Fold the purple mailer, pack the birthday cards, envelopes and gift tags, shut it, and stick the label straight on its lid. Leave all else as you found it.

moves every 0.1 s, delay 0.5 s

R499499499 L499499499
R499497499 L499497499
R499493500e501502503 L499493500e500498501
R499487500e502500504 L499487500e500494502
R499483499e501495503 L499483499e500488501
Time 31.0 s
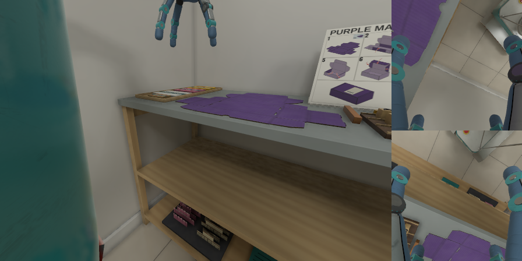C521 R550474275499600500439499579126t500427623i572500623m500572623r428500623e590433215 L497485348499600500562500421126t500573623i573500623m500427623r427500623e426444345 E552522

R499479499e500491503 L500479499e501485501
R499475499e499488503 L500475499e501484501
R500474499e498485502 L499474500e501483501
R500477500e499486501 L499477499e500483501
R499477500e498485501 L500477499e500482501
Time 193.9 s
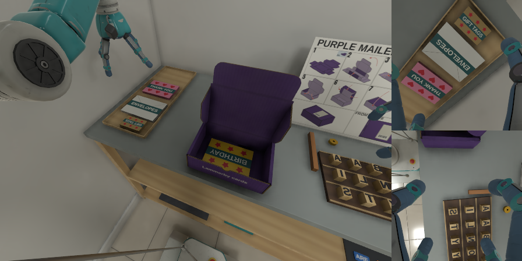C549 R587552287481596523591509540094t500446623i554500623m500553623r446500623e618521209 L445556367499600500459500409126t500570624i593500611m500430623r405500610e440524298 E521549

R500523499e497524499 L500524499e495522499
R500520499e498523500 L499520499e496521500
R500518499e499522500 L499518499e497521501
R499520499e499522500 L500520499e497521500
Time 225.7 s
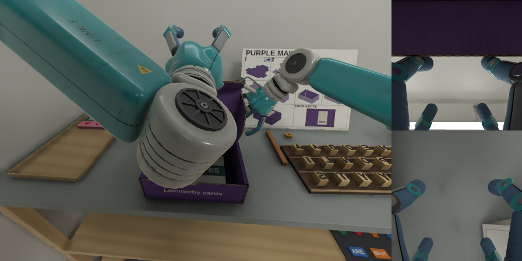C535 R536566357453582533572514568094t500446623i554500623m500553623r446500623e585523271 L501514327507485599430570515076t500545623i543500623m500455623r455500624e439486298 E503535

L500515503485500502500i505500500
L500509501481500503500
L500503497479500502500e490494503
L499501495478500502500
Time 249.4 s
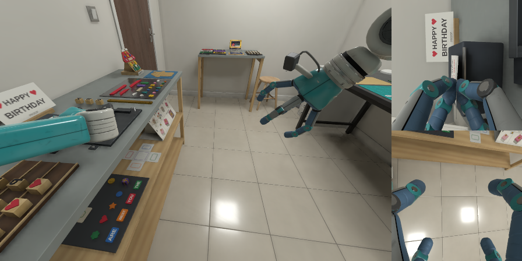C535 R550548332454582534573514567094t500446623i554500623m500553623r446500623e604530254 L401562350417526549554561558000t500505622i505500622m500494622r495500623e404529268 E503535

hold
R502498496494510496500t500511500i492500500m500491500r509500500 L520493488500510500500
R504498492487520492500t500514500i488500500m500487500r512500500 L541488476500520500500
R504498490484524491500i488500500m500487500r512500500 L551488470500524500500e489508483
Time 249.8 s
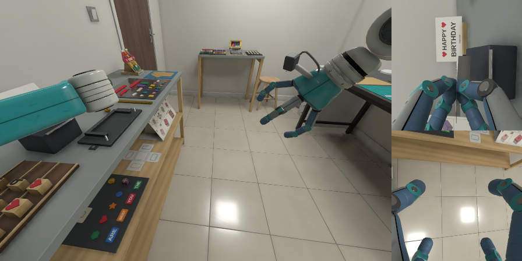C535 R550548332454582534573514567094t500446623i554500623m500553623r446500623e604530254 L406546349419532549557559557000t500506622i506500623m500494623r495500623e404529268 E503535

R504498491484525491500i488500500m500488500r512500500 L551490472501524500500t500478483i469500473m500530475r532500471e492505488
R504499493484525491500t500507500i488500500m500488500r512500500 L551493475500524501500t500476480i466500468m500533470r534500466e495505490
R504499493484525491500t500511500i488500500m500488500r512500500e494486519 L552494475500524501500t500474477i464500464m500535466r537500462e498505492
R504498492484524491500t500512500i488500500m500488500r512500500e503477522 L552495475500524500500e500504494
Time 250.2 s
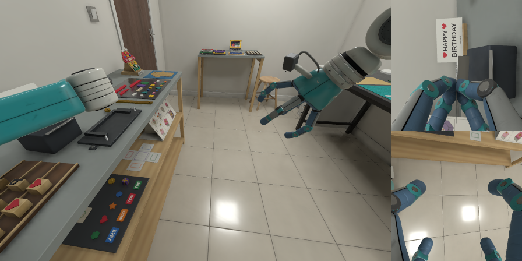C535 R550548331457584533577514562089t500449623i553500623m500552623r448500623e604530254 L409545348421532553560559554000t500506622i506500623m500494623r495500623e403530266 E503535

R506498492485523491500t500512500i489500500m500493500r511500500e506474522 L553496475500524500500t500478483i469500473m500530475r532500471e501503496
R505499494487519492500t500505500i494500500m500495500r505500500e503479517 L552497476500524500500t500481486i472500478m500527479r529500476e502503498
R503499496491515494500t500503500m500498500e501485513 L552497477500525500500i472500477e503502500
R501499497495508497500t500504499i494500498m500493498r506500498e501492506 L552497477500525500500e505501503
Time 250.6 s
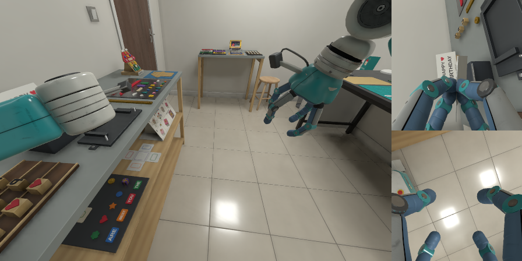C535 R553548328480595523595514527061t500461623i538500623m500536623r463500623e599528260 L432541336445532577575559529000t500506622i506500623m500494623r495500623e399533260 E503535

Rt500502500i498500500m500498500r502500500 L553497477500524500500r529500475e507500505
Rt500503499i495500498m500496499r505500498 L553498477500524500500e508499507
Rt500500501i501500501m500501501r499500501 L552499477500525500500e509498508
L552499478500525500500e510497510
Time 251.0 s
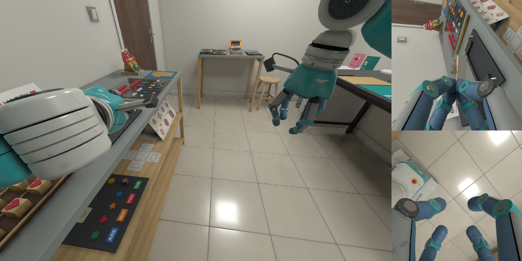C535 R555548324498600505600503493037t500475623i525500623m500525623r475500623e600518269 L455539326476532592581559500000t500506622i506500623m500494623r495500623e400534258 E503535

Ri502500501r498500501 L551498479500524500500e512496512
L542499483500519500500e511496512
L530499487500514500500m500526480e508497509
L515499493500508500500e503498505
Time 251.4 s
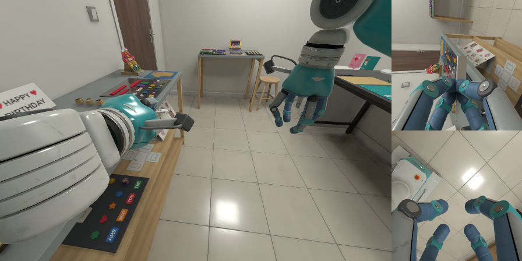C535 R556548324501600501599500485031t500478623i522500623m500522622r479500622e600516271 L479539317511532594576559471000t500506622i506500623m500494623r495500623e403534260 E503535

Le500499502
hold
hold
hold
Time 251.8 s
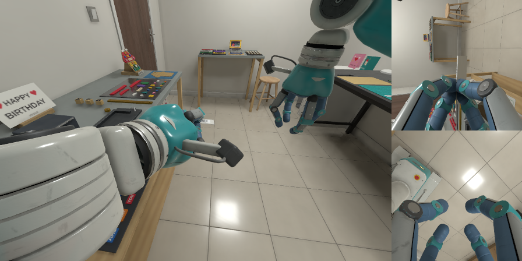C535 R556549324500600501599500486031t500477624i523500623m500522623r477500623e600516271 L501539308541532585562559448000t500506622i506500623m500494623r495500623e408533265 E503535

hold
L500498500
hold
hold
